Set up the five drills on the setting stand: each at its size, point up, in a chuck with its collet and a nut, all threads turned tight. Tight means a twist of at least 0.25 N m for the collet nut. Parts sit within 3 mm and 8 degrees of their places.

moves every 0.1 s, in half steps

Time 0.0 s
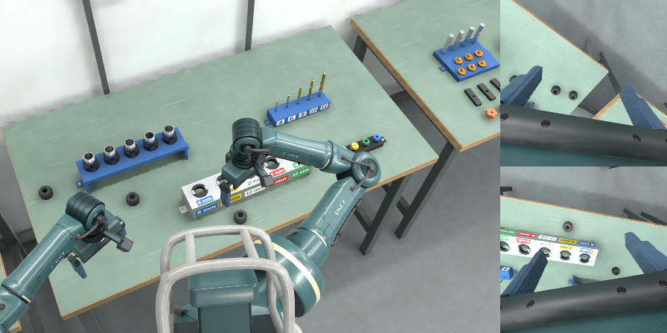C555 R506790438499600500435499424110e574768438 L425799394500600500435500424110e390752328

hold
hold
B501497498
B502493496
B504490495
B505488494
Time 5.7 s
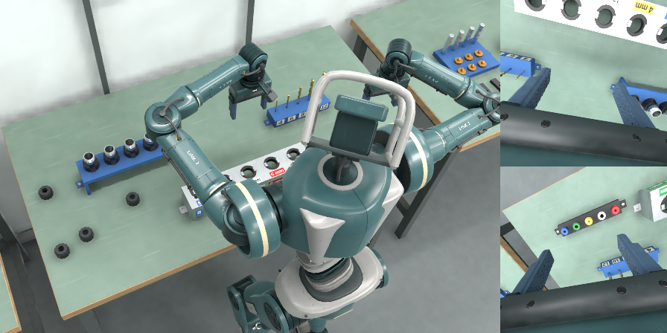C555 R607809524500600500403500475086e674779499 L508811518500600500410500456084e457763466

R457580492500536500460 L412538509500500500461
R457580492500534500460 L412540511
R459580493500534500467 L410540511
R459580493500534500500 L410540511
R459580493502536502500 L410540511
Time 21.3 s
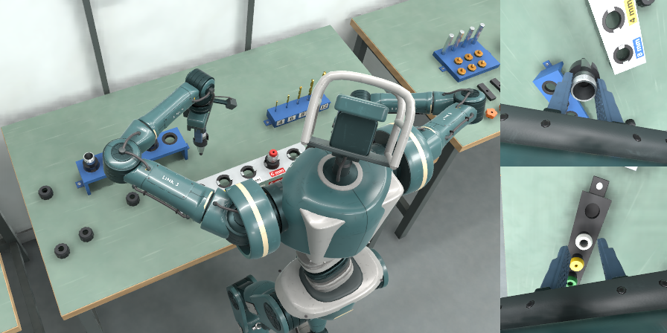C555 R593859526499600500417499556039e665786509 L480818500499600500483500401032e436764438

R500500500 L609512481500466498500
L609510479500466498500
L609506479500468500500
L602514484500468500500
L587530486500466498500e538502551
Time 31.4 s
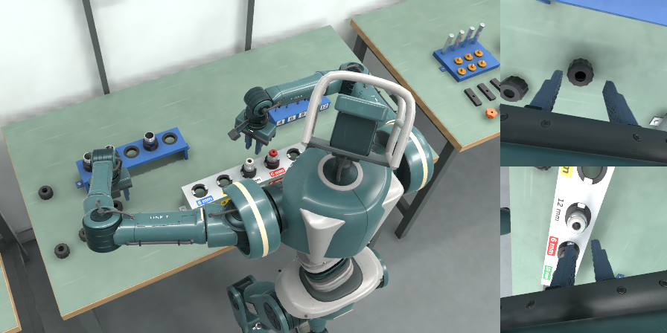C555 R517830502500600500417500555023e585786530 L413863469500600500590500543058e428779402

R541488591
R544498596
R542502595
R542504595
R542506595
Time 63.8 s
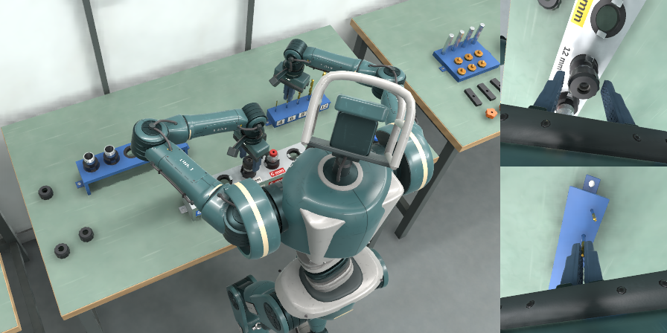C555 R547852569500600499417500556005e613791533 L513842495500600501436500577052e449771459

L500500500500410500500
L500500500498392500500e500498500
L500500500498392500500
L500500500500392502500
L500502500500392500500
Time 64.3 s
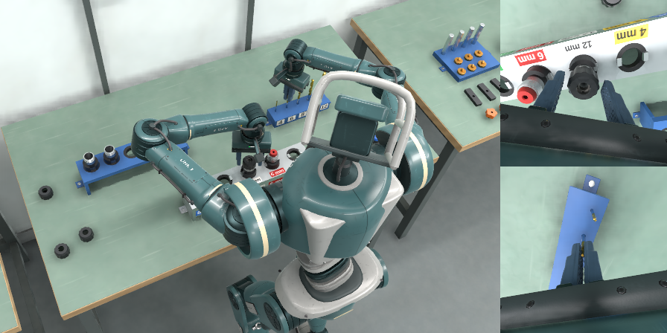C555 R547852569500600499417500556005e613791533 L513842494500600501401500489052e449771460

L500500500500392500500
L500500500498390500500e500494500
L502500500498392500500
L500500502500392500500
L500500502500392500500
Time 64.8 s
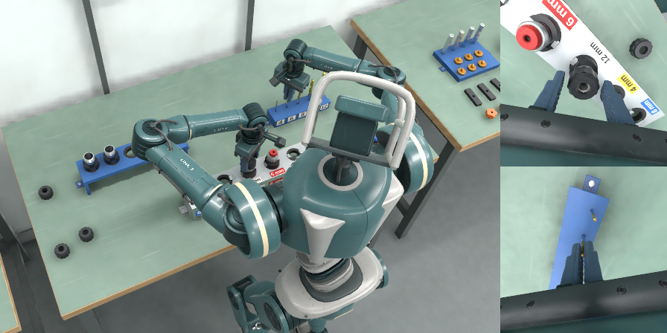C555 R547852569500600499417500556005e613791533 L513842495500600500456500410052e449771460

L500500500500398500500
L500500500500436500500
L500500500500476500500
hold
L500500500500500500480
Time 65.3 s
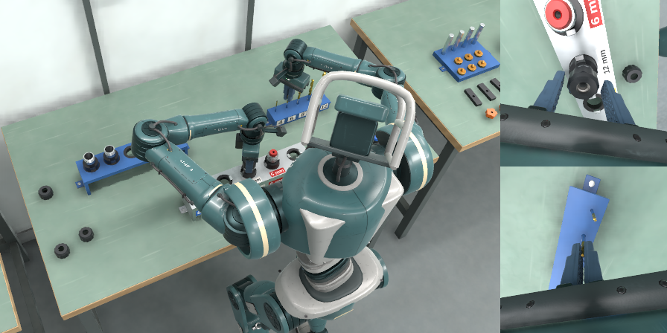C555 R547852569500600499417500556005e613791533 L513842494500600500494500400052e449772460

hold
hold
hold
hold
hold
L500500500500546500490
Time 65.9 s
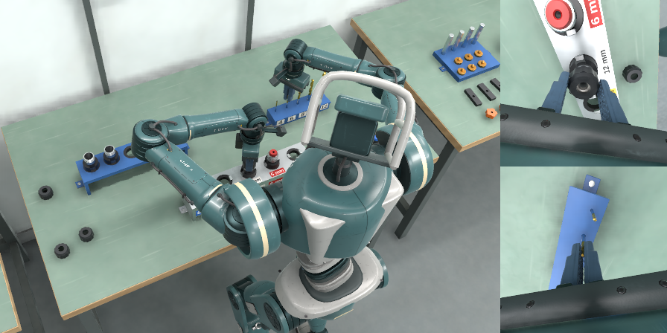C555 R547852570500600499417500556005e613791533 L513842495500600500490500401040e449771460

L500502500500592500500
L500502500500610500500e503494503
L500502500500612500500
L500502500500612500500
L500502500500612500500
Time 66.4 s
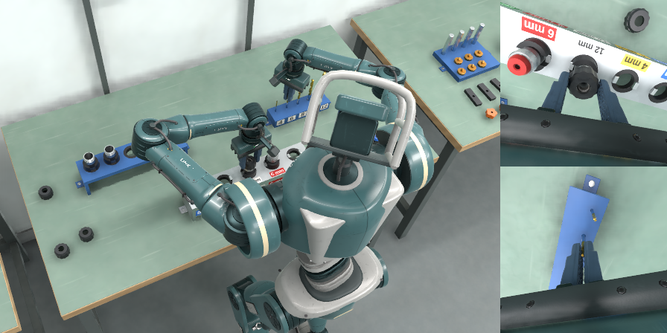C555 R547852570500600499417500556005e613791533 L513842494500600500410500456040e449771460

L500502500500612498500
L500502500500610498500
L500502500502610498500e498496498
L502502500500604500500
L502502500500566500500
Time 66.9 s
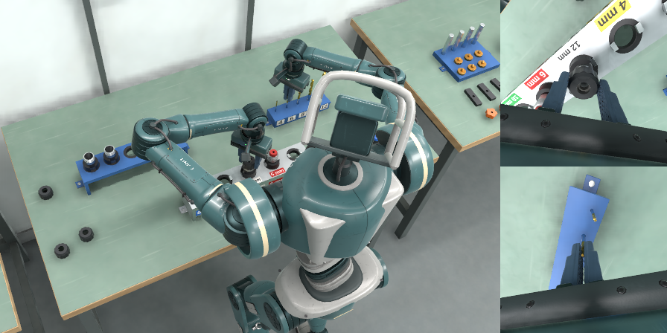C555 R547852569500600500417500556005e613791533 L513842494499600500413499549040e449770460

L502500500500526498500
hold
hold
L500500500500498498510
L500500500500498498508
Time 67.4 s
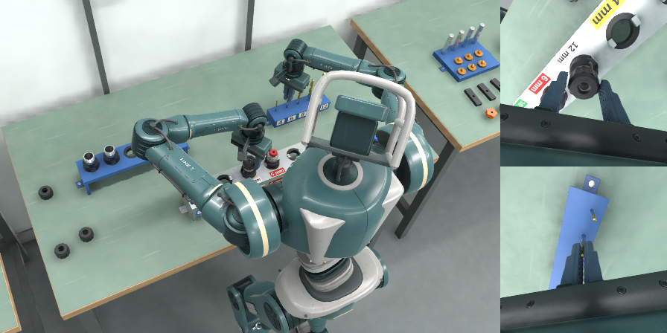C555 R547852570500600499417500556005e613791533 L513842494500600500415500553049e449770460

hold
L500502502500500500500
R500500500 L500500502500498500506
R500486500 L500490500500490500500
R500468500 L500478500500478500500
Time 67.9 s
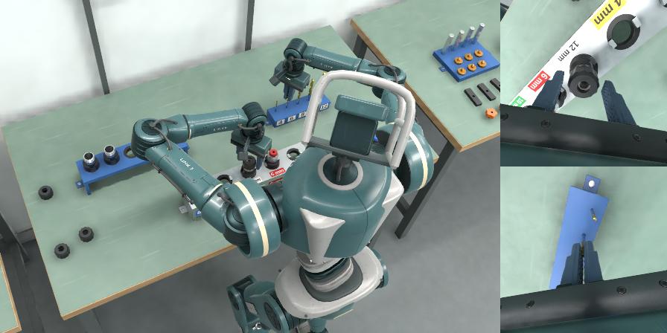C555 R547850569500600499417500556005e613791533 L513841495500600500412500548054e449770460

R500446500 L500468500500474500500
R499438496 L496462501500472500496
R492440472 L472458508500472500500
R486448442 L445458517500472500500
R481452420 L419474523500474500500
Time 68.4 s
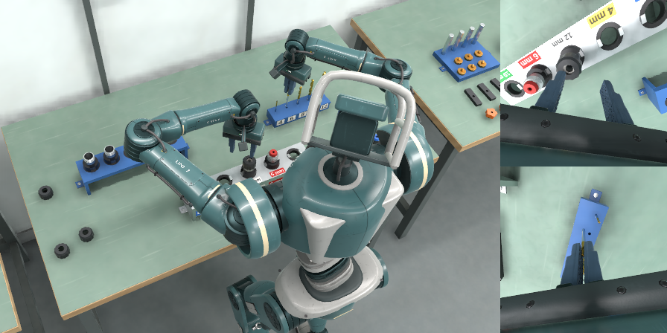C555 R546835561500600500417500556005e616785534 L505830497500600501403500524050e446765455

R477458409 L406490528500474500500
R476462405 L399502531500472502500
R477462403 L399506531500472502500e478500462
R477462401 L399508529500474500500
R477464401 L401506529500474500500
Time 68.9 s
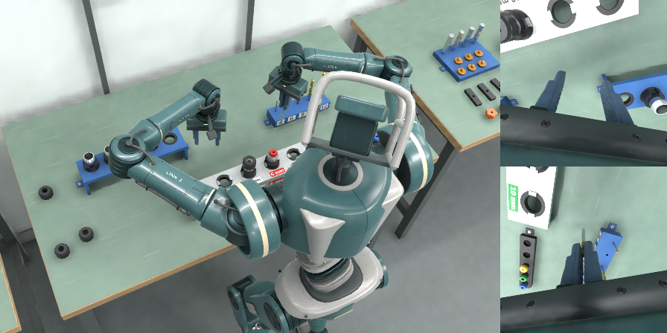C555 R540824535500600500417500555005e615782534 L479831505501600500400501499050e438766443

R477464403 L399508529500472502500
R477464403 L399508531500472502500
R477466401498500502500e461462502 L399508531500472500500
R478472403e461460500 L401508529502474500500
R481486418e458474497 L401512529502474502500
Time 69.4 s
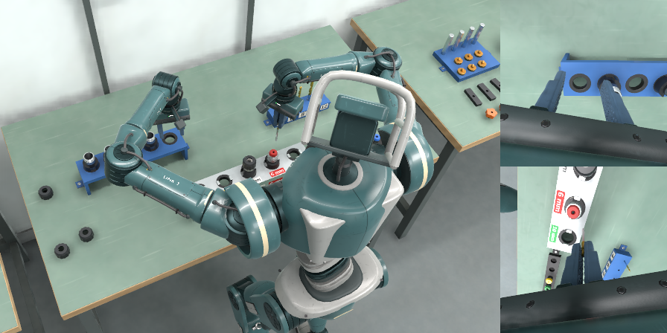C555 R534816509500600500417500555005e605775535 L452833513501600500403501474050e436769440

R485500437e466496499 L403516530500472502500
R491502467 L421522525500472502500
R496500489 L443524518502476502500
L472520508502484502500
R500500500 L491504504
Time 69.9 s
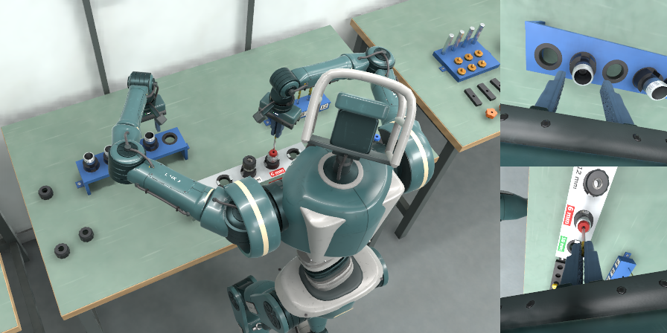C555 R532816503500600500417500555005e600774534 L436838517500600500411500455050e437771443

hold
hold
hold
R500508500 L500522502
R498516500 L502542502500500498500
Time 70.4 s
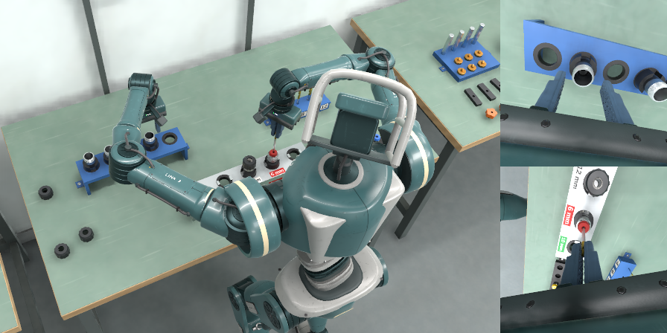C555 R532818503500600500417500555005e600775534 L436840517499600500411500455050e437772443

R500518500 L502548500
R500516500 L500538500500500500472
R502514500 L500524500
R500512500
L500502500
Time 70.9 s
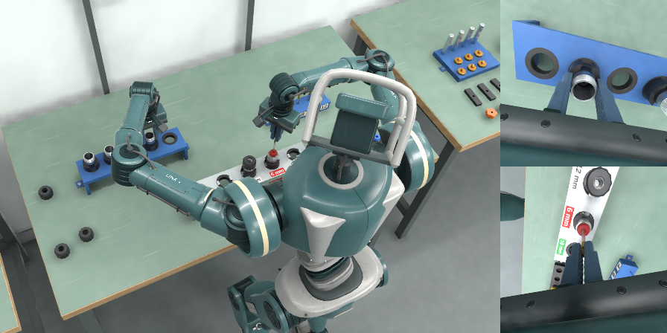C555 R532821503500600500417500555005e600777534 L436847518500600500411500455032e438776444

R500502500
hold
hold
R500514500
R500530500 L500498500
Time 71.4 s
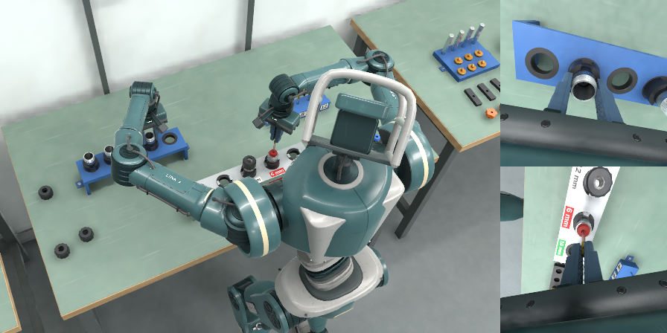C555 R532823503500600500417500556005e601778534 L436847518500600500411500455032e438776444

R500546500 L500486500
R500552498 L500468500500498500500
R500538498 L500446502500488500500
R500518498500500500510 L500432500500478500500
R500504500500500500508 L500422500500474500500
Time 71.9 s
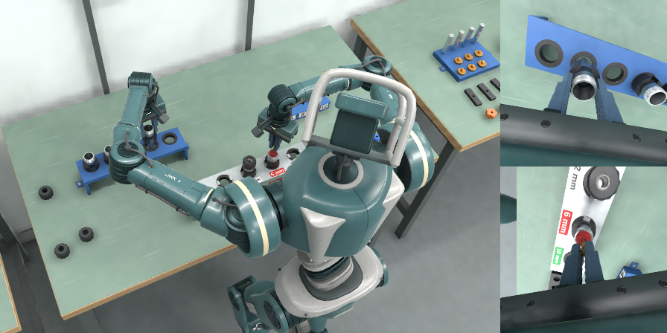C555 R532832503500600500417500556011e601783534 L436836517500600500416500446032e437772443

L504418501500472500500
L529428500500472500500
R502498500500500500506 L558444498500472500500
R502488500 L585464496500472500500e505474503
R500476500 L597478497500472500500e508476508
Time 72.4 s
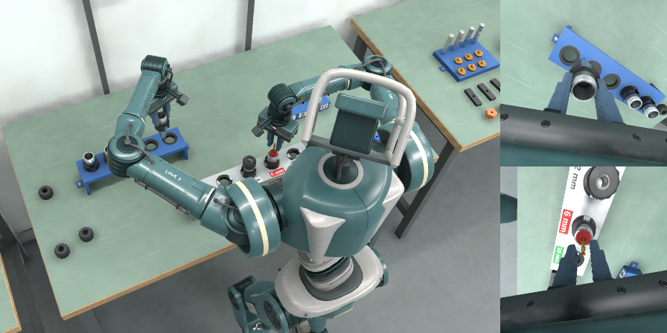C555 R532831503500600500417500556019e601783534 L449822517500600500433500426032e438764443

R500462500 L603490496500472500500
R504456501500500500521 L606494495500472500500
R530464511 L606496495500472500500
R560480524 L606494495500472500500
R581506532 L606494495500472498500
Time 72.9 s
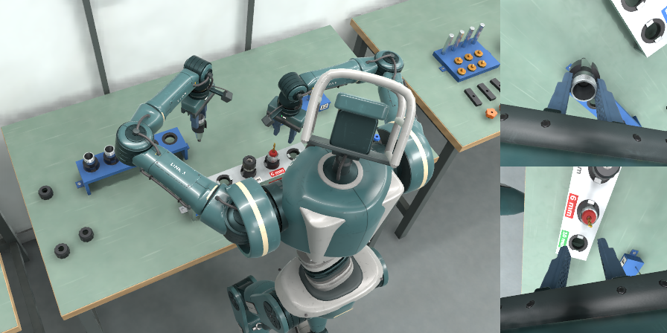C555 R541823507500600500417500555040e608778534 L478821516499600500454500411032e442761449

R589526534 L605494497500472498500
R591538534 L603494496500472500500e538482543
R591542534 L604490494500472500500e543478544
R591544534 L604486494500472500500e547482545
R591544534 L603482496500472500500e552480544
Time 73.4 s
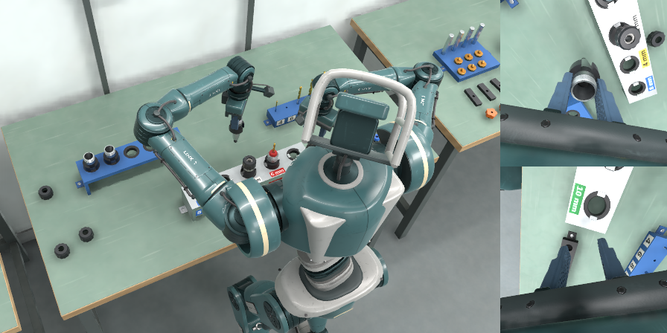C555 R565834516500600500417500556040e637782529 L505819515499600500479500402032e452757460

R590542536 L604484494500472500500
R591542534 L604484494500472500500
R589542534 L603484496500472500500
R589542534 L603490496500470500500
R590542536 L597514495500472498500
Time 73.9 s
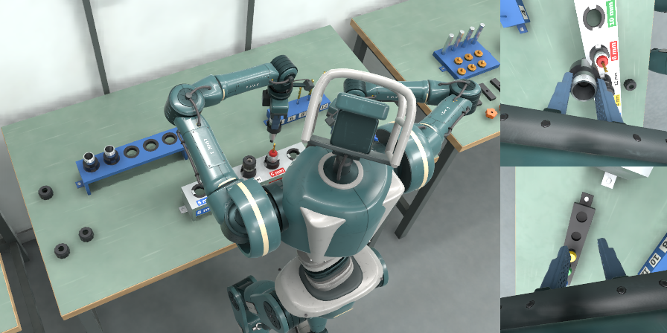C555 R589845526500600500417500556040e661782514 L533816514499600500505500400032e470753472

R590544536 L589538495500472498500
R588544536 L579550495500472500500
R585544533 L568552497500472500500
R574540529 L541566499502472500500
R555534520 L513582499502472500500e520532513
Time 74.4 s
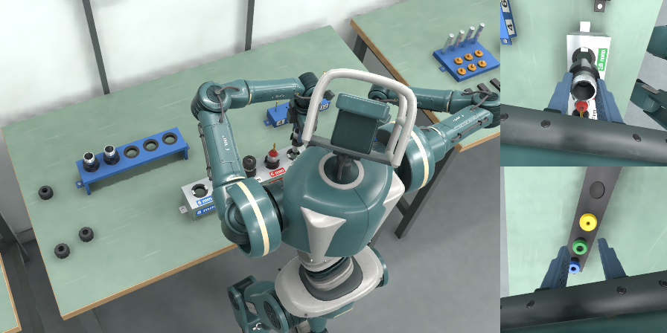C555 R611857535499600500417500556040e673779500 L550832513499600500531501405032e485759480

R528520510502500498500 L498582500500472500500e508532508
R509506504 L498566500500474500500
L500536498500484500500
R500500500
hold
hold
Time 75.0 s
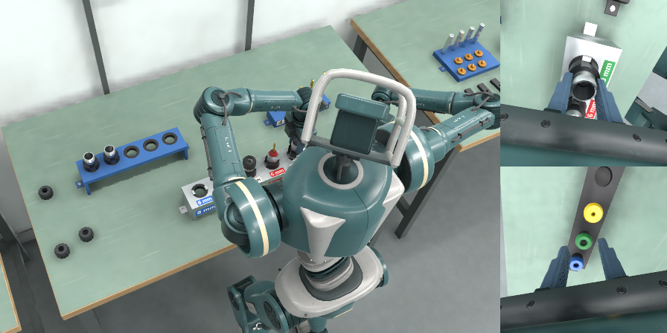C555 R613859536500600501417500556040e674779499 L550844513499600500545500411032e487765482

R500512500500500502500 L500506500
R500524500 L500514500
R500526500500500502500 L498510502
R500522500500500502476 L497502505
R500514500 L500502502
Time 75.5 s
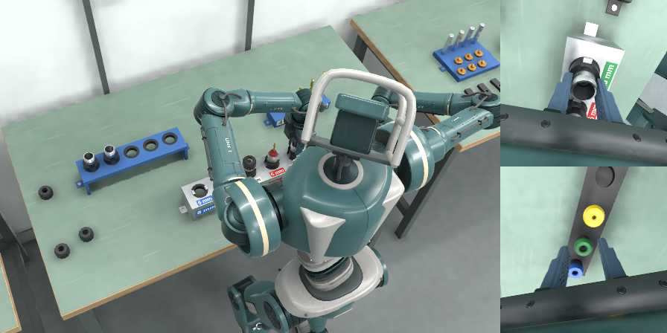C555 R613863536499600500417499556037e674780500 L550847513499600499545500411032e487766482

R500508500 L500506500
hold
L500500500
hold
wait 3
L500502500500500500510
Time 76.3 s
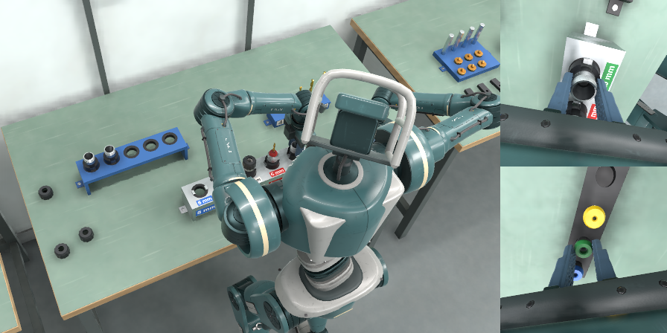C555 R613864536498600500417499556025e673780500 L550848513499600500545500411032e487767482

L500502500500500500508
hold
hold
R500496500 L500492500500494500506
R500482500 L500480500500484500500
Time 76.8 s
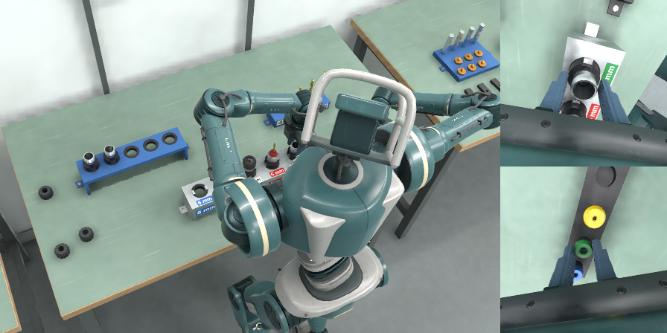C555 R613864536498600500417499556025e673780500 L550847513499600500548500412046e487766482

R500464500 L500466500500476500500
R500450500 L500456500500474500500
R485444495 L490442500500474500504
R458446485 L474430498500474500500
R431452477 L455424498500474500500
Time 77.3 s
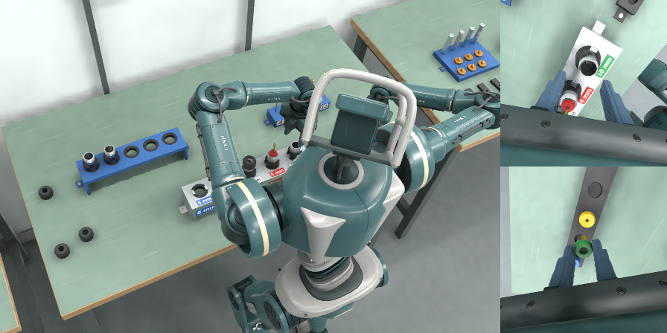C555 R607850533498600500417499556025e674778499 L546832513500600500567501426050e484758479

R416458471e462512551 L441424497500474500500
R411460468498500498500e452512561 L425440496500474500500
R409462466e440508567 L407472494500474500500
R407464465500500500500 L395496493500474502500
R407464467 L393506493500474502500
